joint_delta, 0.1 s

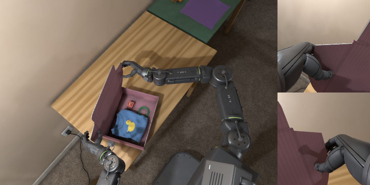R joints 88 56 -92 97 5 -26 145, 691 -203 205, 61 69 -40, 79 -50 34, 40, tips 12 13 104, 17 65 105, 3 65 105, -11 66 102, -24 68 92. L joints 104 51 -102 123 28 -68 153, 588 129 209, 63 -58 -52, -71 -70 -8, 40, tips 13 -13 104, 18 -66 105, 3 -66 105, -11 -66 102, -24 -68 92. Torso joints 563. Base. Camera 275 125 1116, 27 -29 -92, -78 -62 -4

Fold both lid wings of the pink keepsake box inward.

R500502500513502479500499t500500500i500499500m500500500r500500500l500500500 L497500499493490506497499t500500500i500500500m500500500r500500500l500500500 B500500500
